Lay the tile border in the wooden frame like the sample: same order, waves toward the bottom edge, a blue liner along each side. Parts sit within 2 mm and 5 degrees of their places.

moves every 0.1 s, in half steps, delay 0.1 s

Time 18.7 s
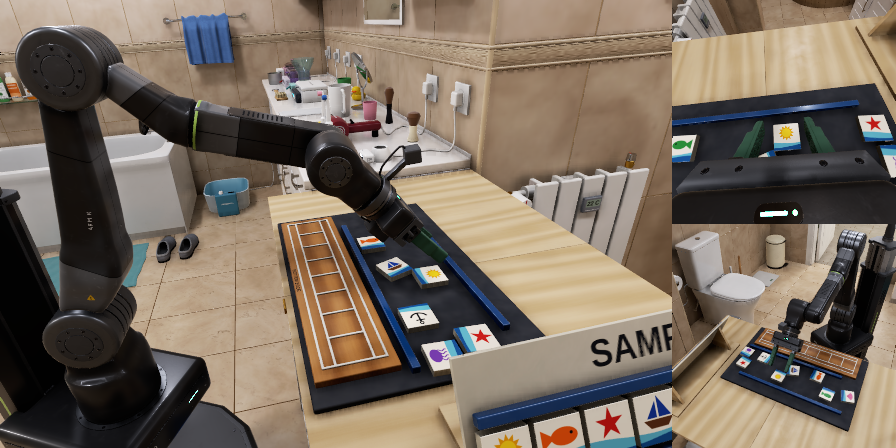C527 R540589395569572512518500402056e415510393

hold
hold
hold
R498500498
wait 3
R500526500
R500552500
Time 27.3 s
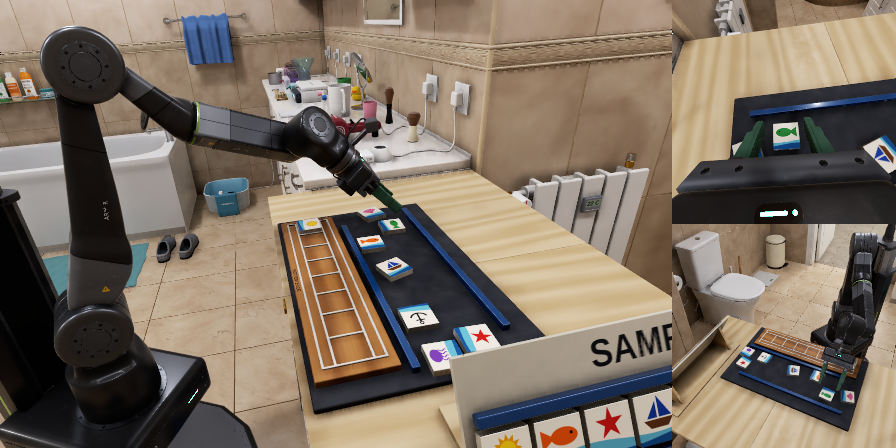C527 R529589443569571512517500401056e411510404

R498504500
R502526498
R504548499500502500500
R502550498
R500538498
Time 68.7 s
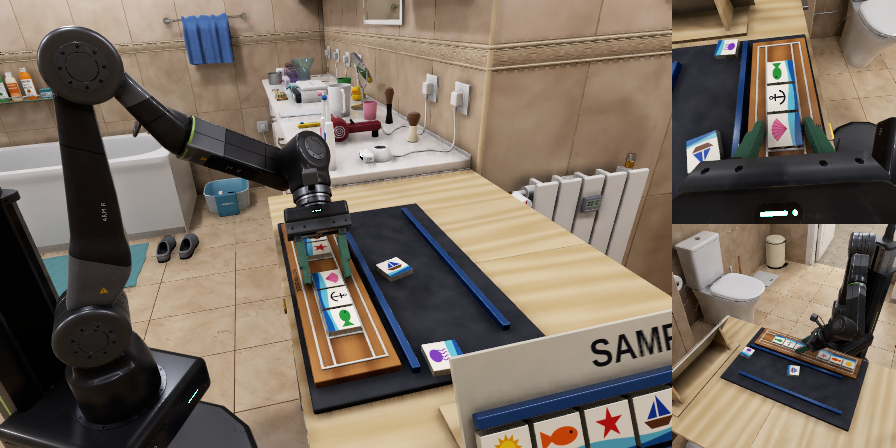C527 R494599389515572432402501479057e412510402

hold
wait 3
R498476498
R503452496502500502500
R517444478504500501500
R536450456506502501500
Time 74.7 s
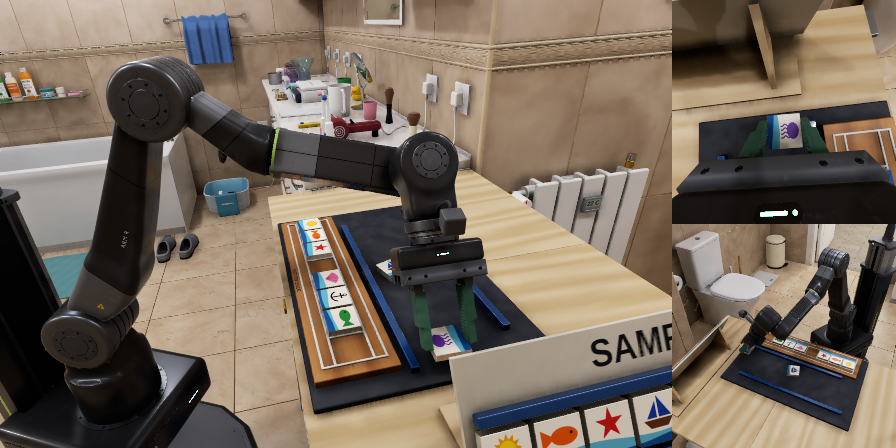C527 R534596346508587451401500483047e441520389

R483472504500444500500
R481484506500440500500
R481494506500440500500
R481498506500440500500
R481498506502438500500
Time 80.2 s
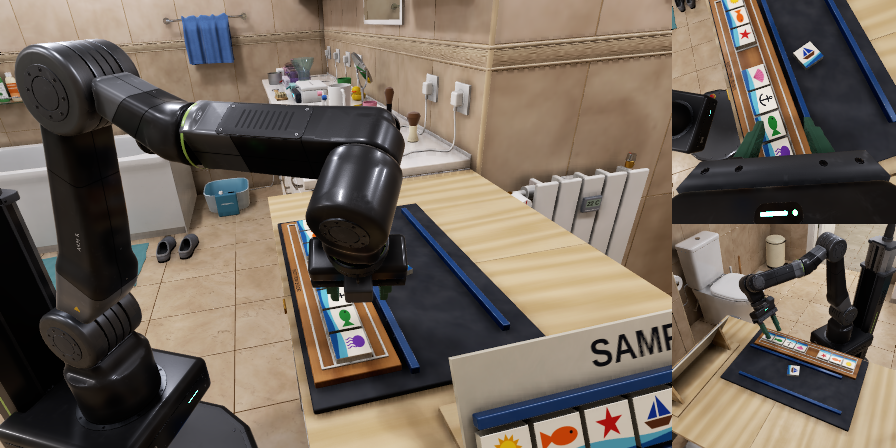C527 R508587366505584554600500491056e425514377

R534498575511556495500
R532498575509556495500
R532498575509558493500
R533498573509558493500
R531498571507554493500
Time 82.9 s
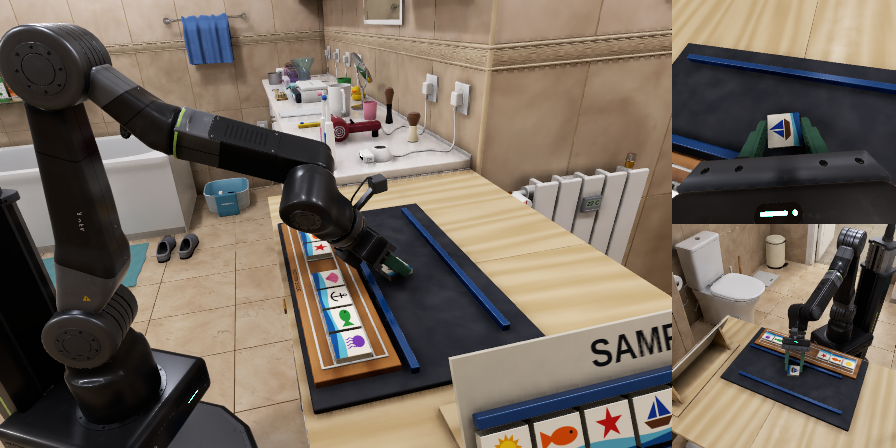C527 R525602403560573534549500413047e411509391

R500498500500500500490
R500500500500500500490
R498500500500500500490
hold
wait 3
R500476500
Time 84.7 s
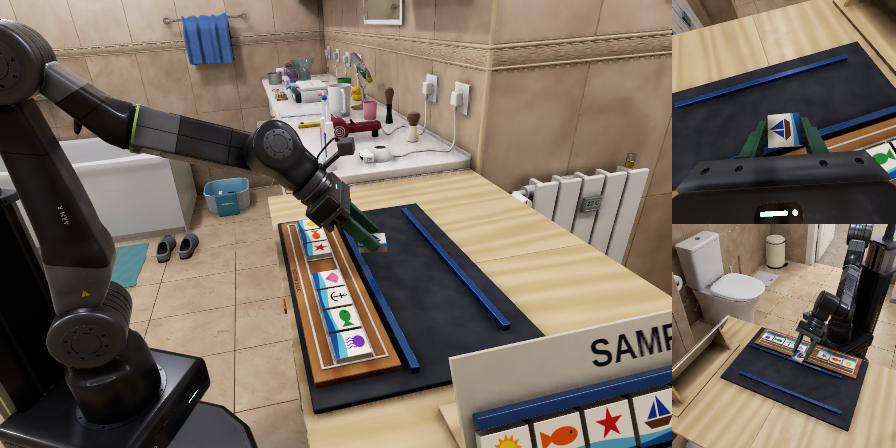C527 R515588403568573495493500400047e394507391

R466498496500556500500
R466498498502556500500
R466500498502556500500
R466500498500558500500
R466500498500558500500
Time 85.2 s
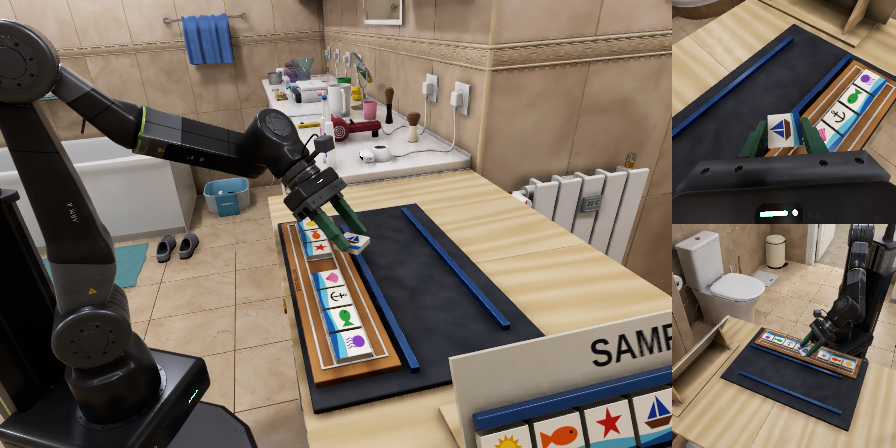C527 R506588402557573462444500417047e395507393

R464500499500556500500
R464500499500556500500
R464504499500556502500
R466514499502554502500
R468524498502548500500
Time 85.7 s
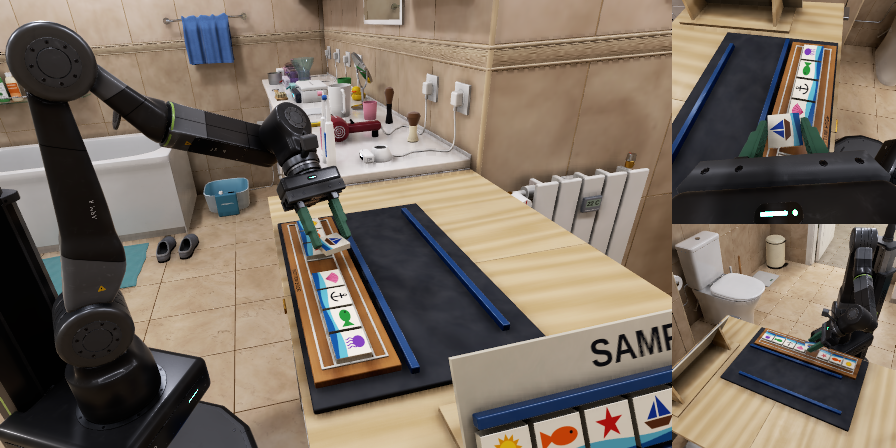C527 R496588402530573438410500456047e403508400

R476530499500536500500
R484526500500524500500
R492512499500512500500
hold
hold
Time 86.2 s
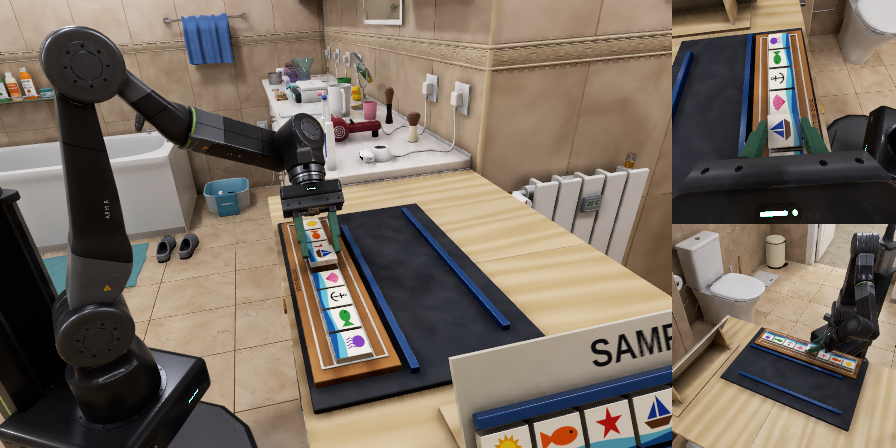C527 R492594402514573433402501480047e410510405

hold
hold
hold
R500500498
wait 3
R498510498
R498520498
R500522498
R498518498
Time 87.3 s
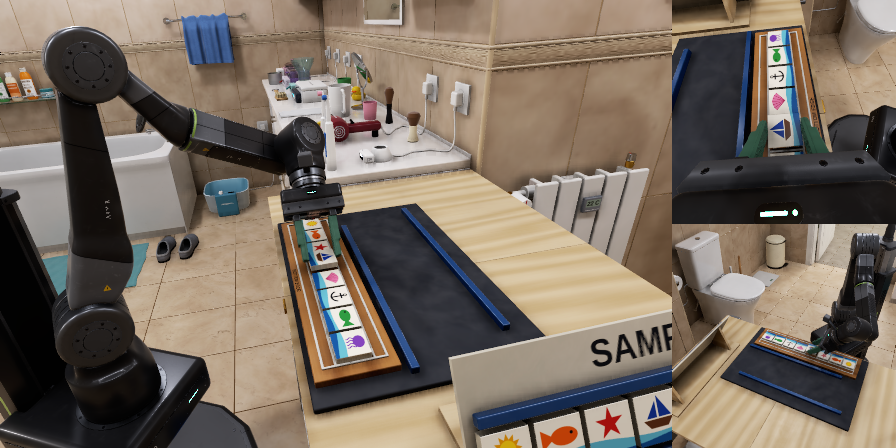C527 R492596402515573433402500479047e411510406

R498512500
hold
R500502498502500500500
hold
R500502498500500500510
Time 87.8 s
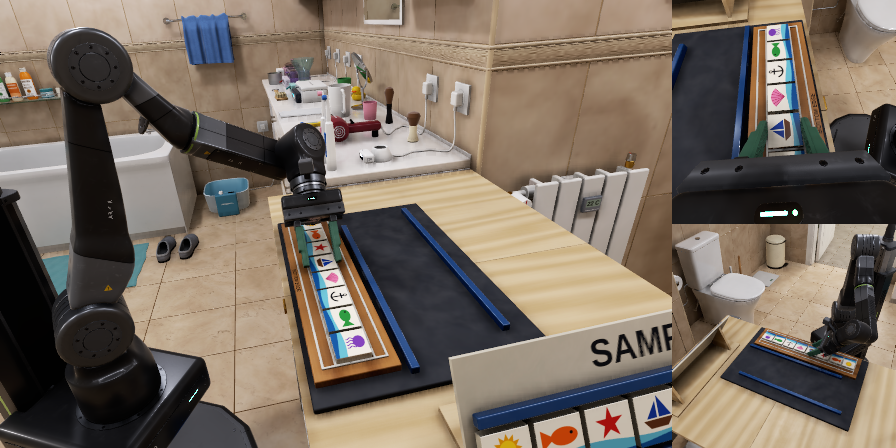C527 R492599402514573433402500479047e412511407

R500502498500500500509
hold
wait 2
R498498498
hold
hold
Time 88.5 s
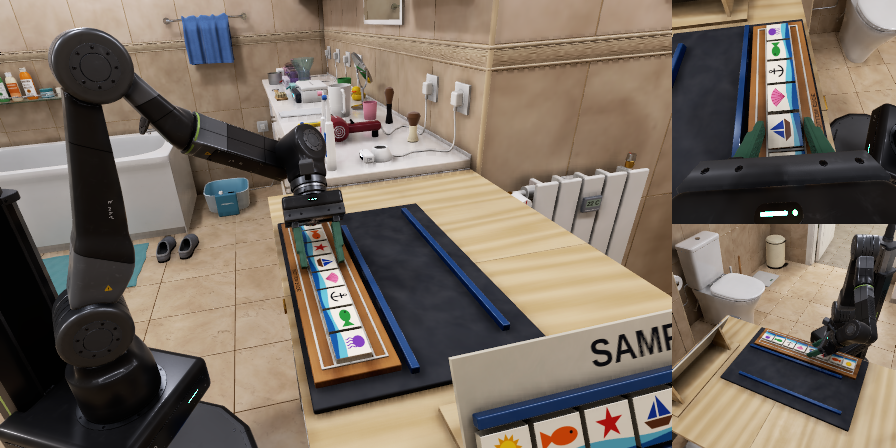C527 R492599402514573433402500480056e413511407

hold
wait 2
R500476500
R503454496500500500462
R522450487
R548454476
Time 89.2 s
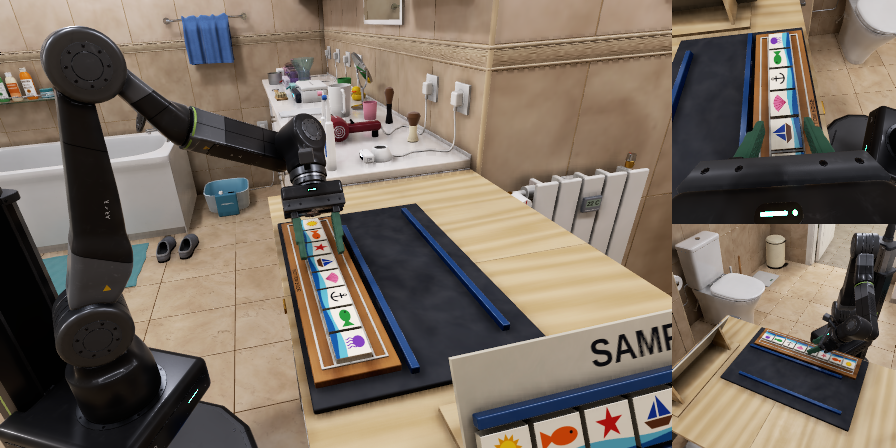C527 R493593402514573433402500479056e411510405

R571452465
R582446458
R569450463
R548456474
R522474487
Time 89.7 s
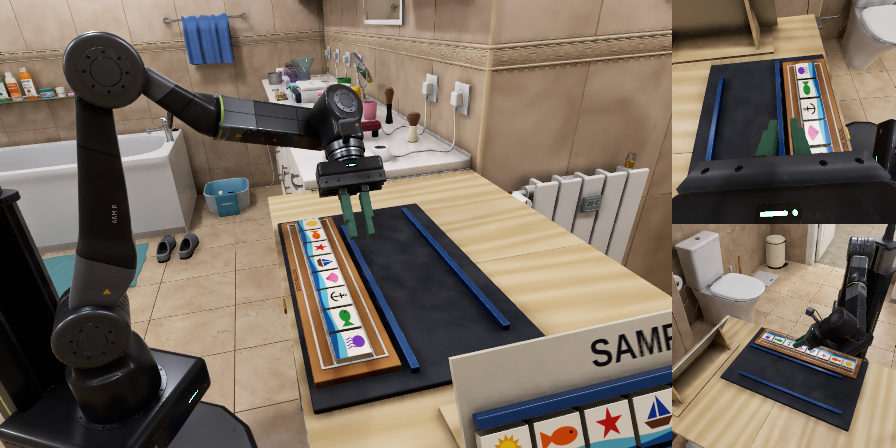C527 R511580393514573433402500480018e419512405

R507490495
hold
hold
hold
hold
R500542500497500520500
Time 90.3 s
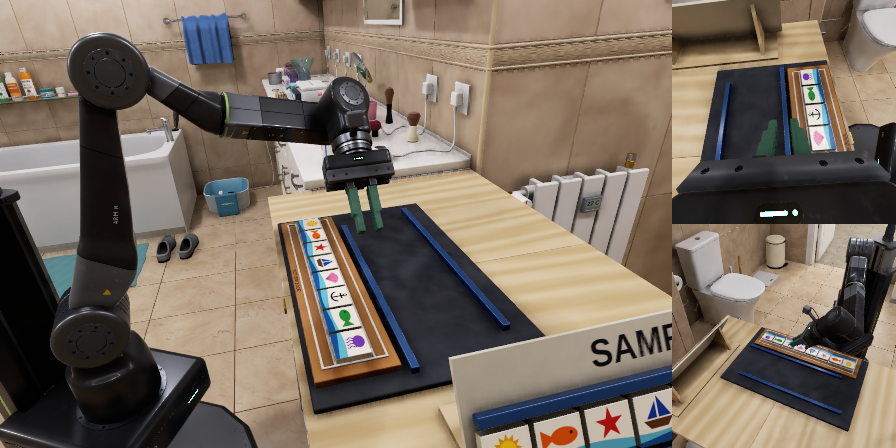C527 R513578392514573433402500480018e420513405

R502584500493500537500
R504594501490500543500
R500574500491500539500
R498552500495500524500
R498532498
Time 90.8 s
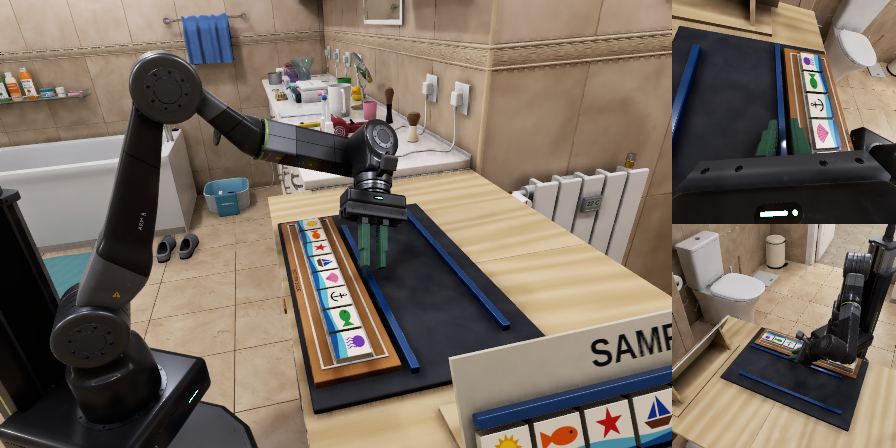C527 R514597392492569428407468481018e436520411

R496518497
R498512498502500498500
R502506500504500486500
R504498501506500473500
R502494500509500459500
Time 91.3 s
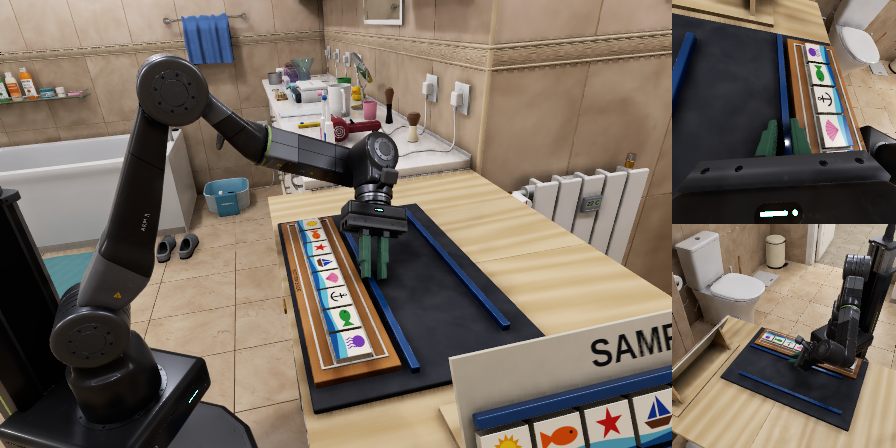C527 R514601392495570429405474480019e438521412

R498494500510500453500
R496496499508500469500
R498498500504500488482
hold
hold
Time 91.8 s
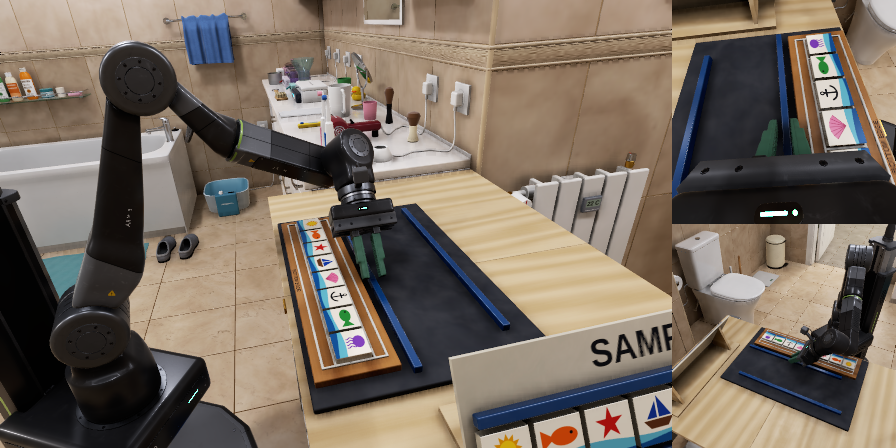C527 R514600392514573433402500480018e428516408

hold
R498498498
hold
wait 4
R496498499
hold
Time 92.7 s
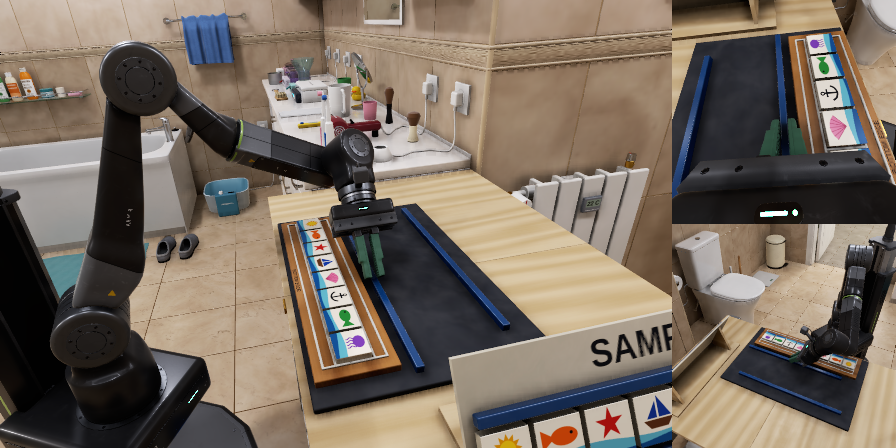C527 R514600392514573433402500480012e428516408

hold
hold
R498474498
R494452501
R470450510
R447464519
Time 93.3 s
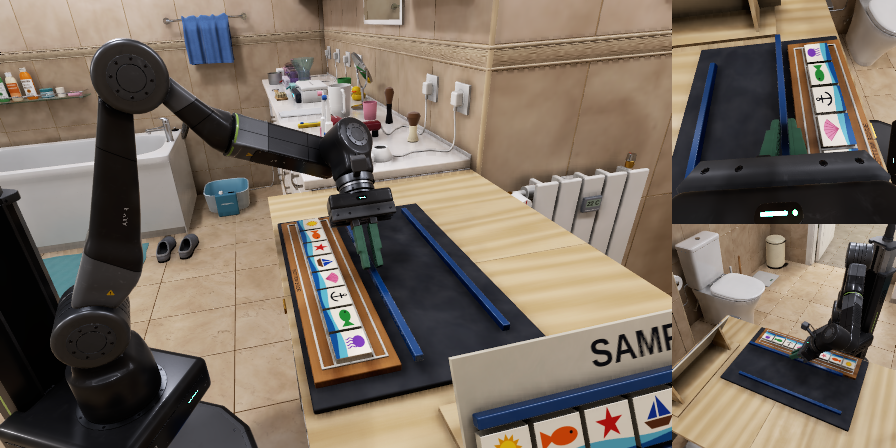C527 R513594393514573433402500480012e426515407

R441486522
R449506519
R470510510
hold
hold
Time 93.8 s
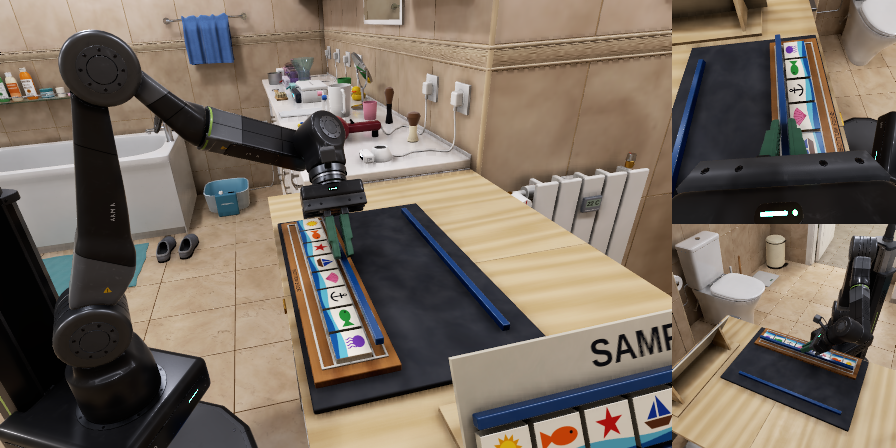C527 R501593397514573433402500480012e416512406

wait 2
R498498500
R498502500
R498510500
R500514500
R500514500
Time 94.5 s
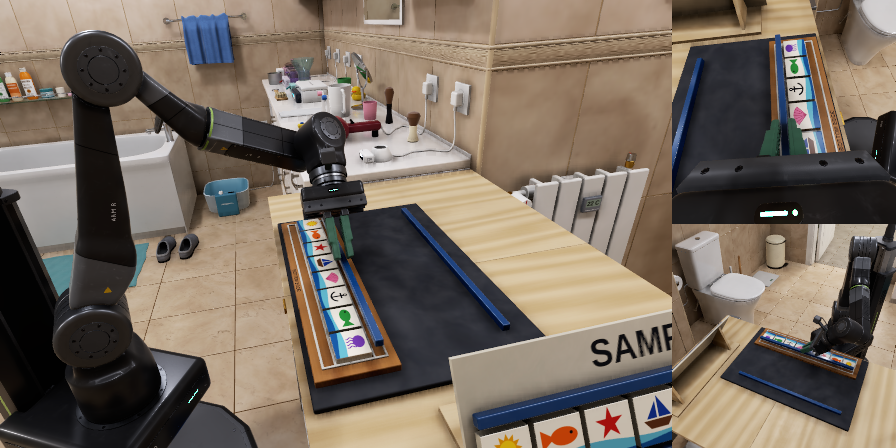C527 R501594397514573433402500480012e417512406

R498510498
R498508498
R498506498
hold
hold
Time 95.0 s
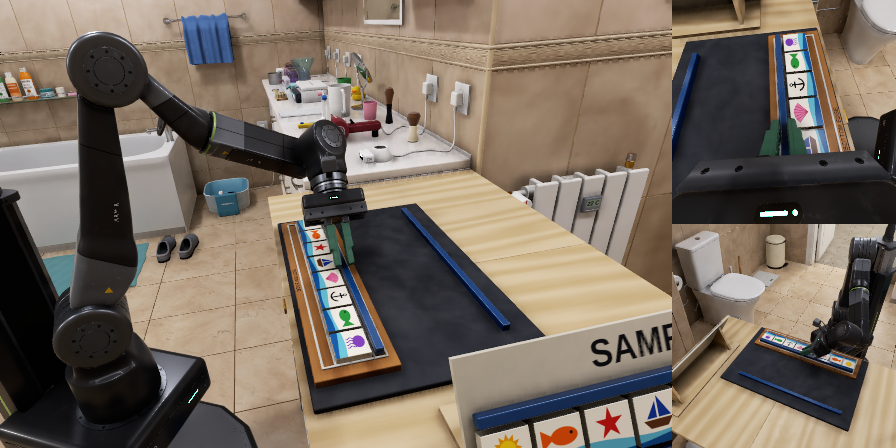C527 R502597397514573433402500480012e418512407

R498498500
hold
R498498500500500500510
R498498500500500500507
hold
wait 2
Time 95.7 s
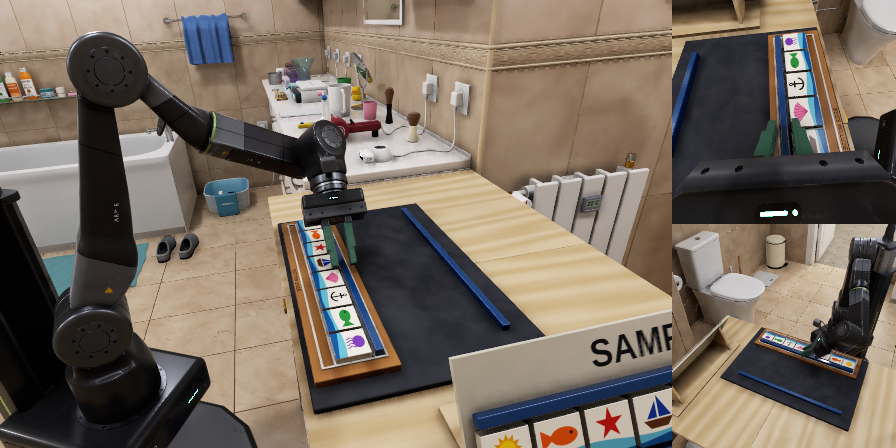C527 R501597398514573433402500480021e418512407

hold
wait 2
R500476498
R504454499500500500504
R526450505
R553460513
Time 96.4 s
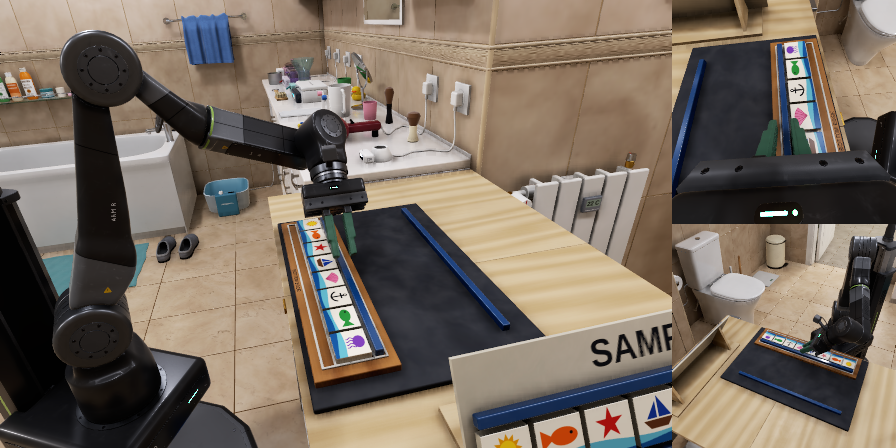C527 R502591398514573433402500480019e417512406

R580478521498500500500
R598490525
R605490526
R605480526
R600470525498498498500
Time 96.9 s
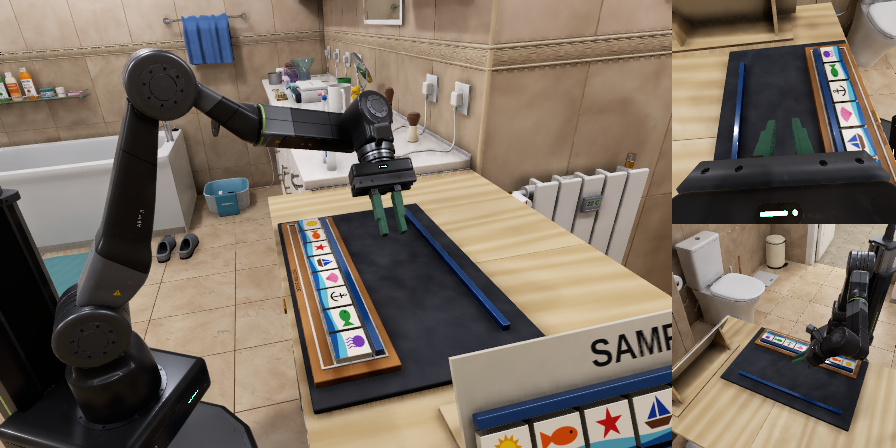C527 R527585404513573433402500480023e433519413

R592464522
R574466518
R553474513
R526486505
R506494501
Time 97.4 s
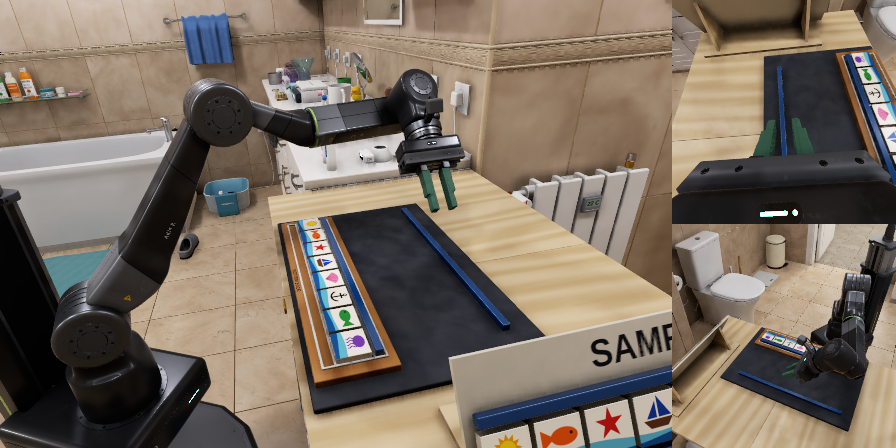C527 R546578409514572432402500479023e451533420

hold
hold
R500540500
R500580500
R500588498
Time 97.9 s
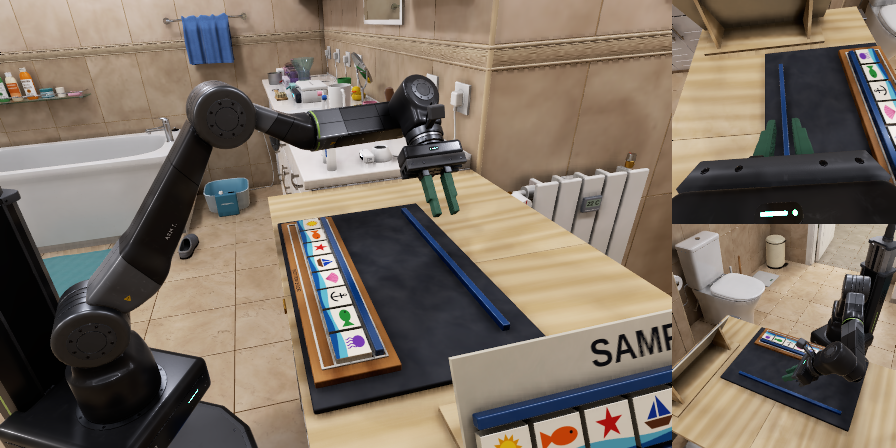C527 R548584410515572432402500479023e453534421

R498570498
R496550499500500500500
R498532500
R498518500
R498510498
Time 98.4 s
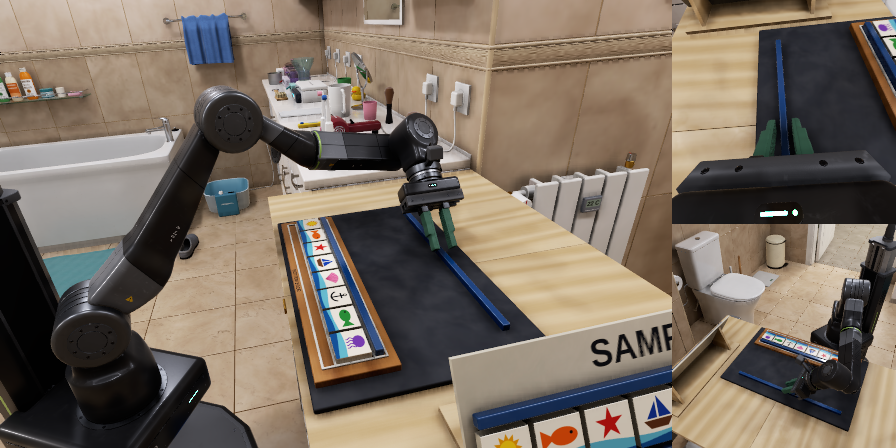C527 R548599410514572432402500479023e455536422

R498504500
hold
R498498500500500500478
hold
hold
hold
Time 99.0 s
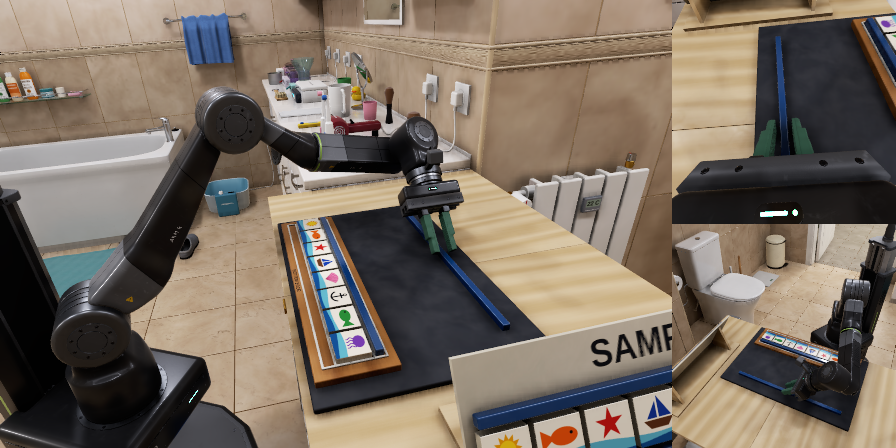C527 R548600410514572432402500479023e455536422

hold
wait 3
R496476497
R492454497
R469448492
R438460484
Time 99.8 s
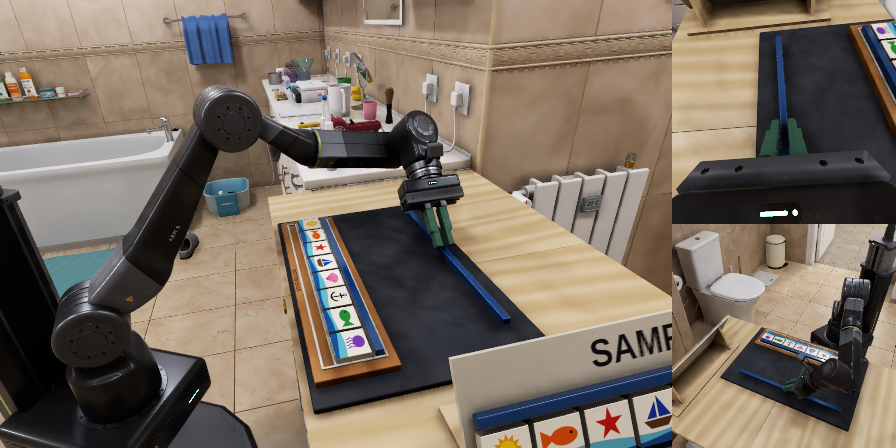C527 R547596410514572432402500479012e454535421

R408476476
R389490473
R381496470
R379498470
R379498470
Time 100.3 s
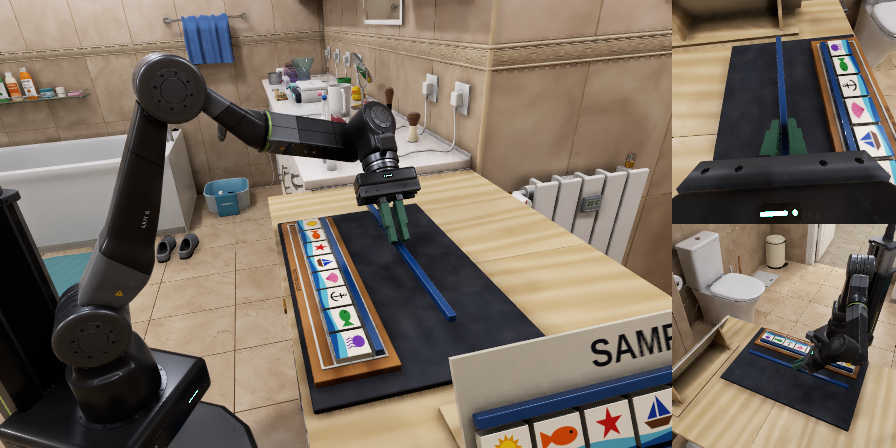C527 R523590404515572432402500479012e433519414

R381498470
R385498471
R395500474
R416506479
R440512484
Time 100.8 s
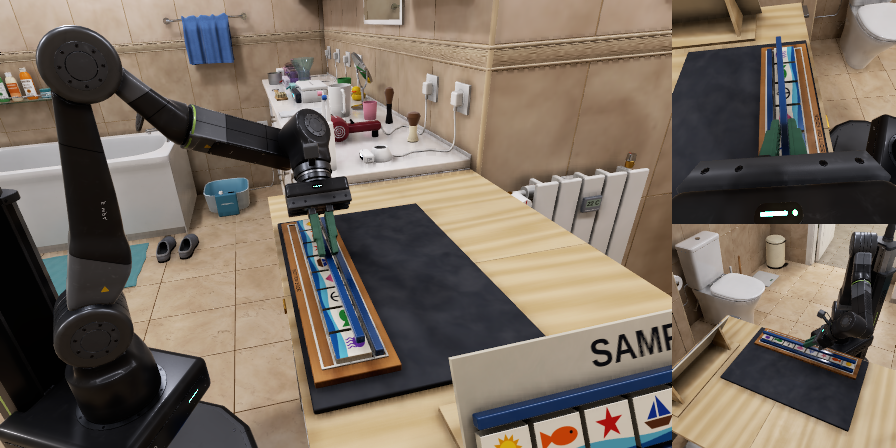C527 R495590396515572432402500479012e409509402

R467510492
hold
hold
hold
hold
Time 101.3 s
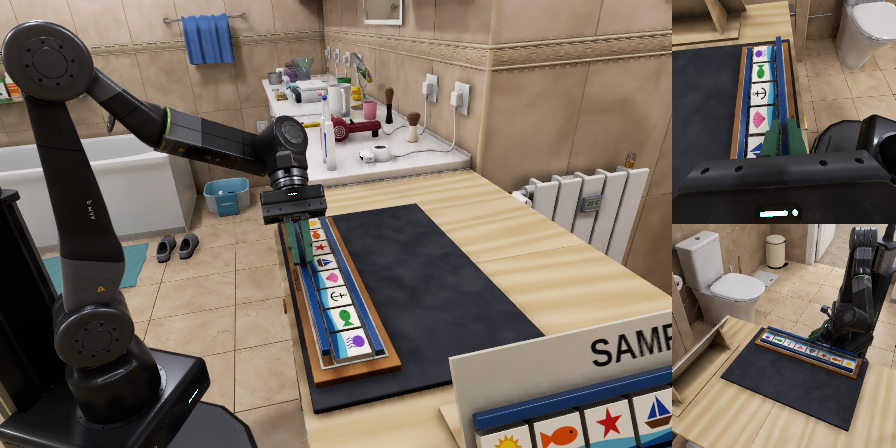C527 R484592394514572432402500479012e403508399

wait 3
R502498500
hold
hold
R498500498
R498504498
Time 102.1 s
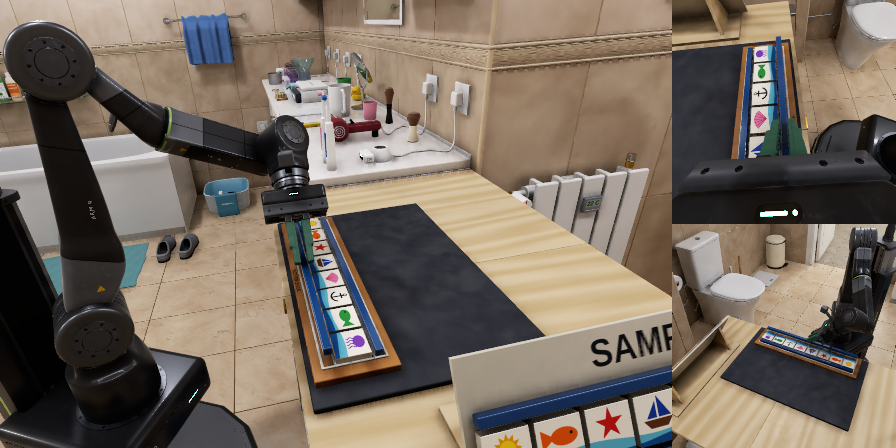C527 R485592394514572432402500479012e403508400

R498512500
R498516500
R498514498
R500510498
R500508500
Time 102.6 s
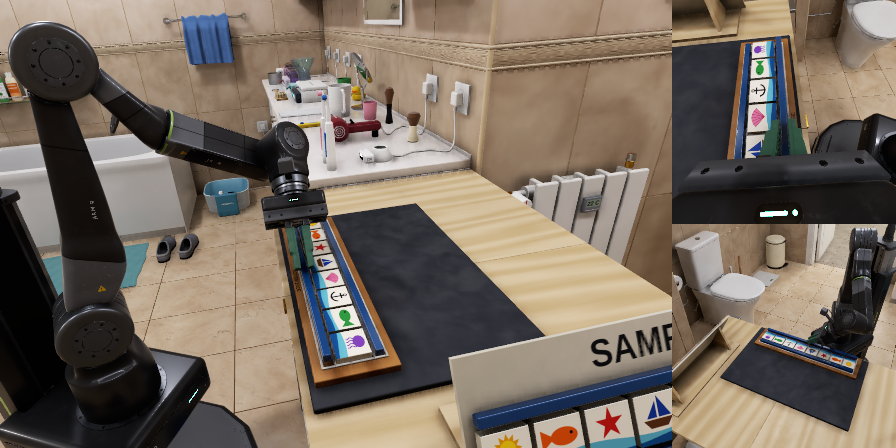C527 R484595394514572432402500479012e404508400

R500506500
hold
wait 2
R498500500500500500510
R498500500500500500507
hold
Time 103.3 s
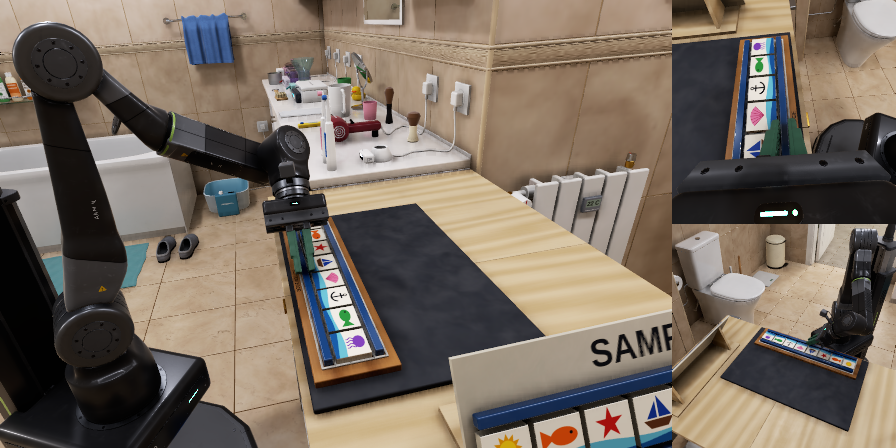C527 R485597394514572432402500479012e405508401

hold
hold
hold
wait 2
R500476498
R500456498500498500540
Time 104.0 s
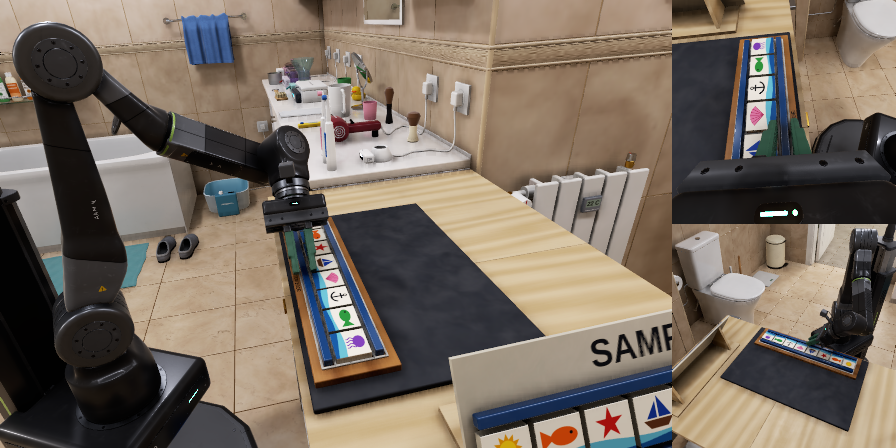C527 R484597394514572432402500479019e405508401

R500462498504486501540
R504478499506472503540
R506486499508458503540
R508486501512450504540
R508472501511446506540
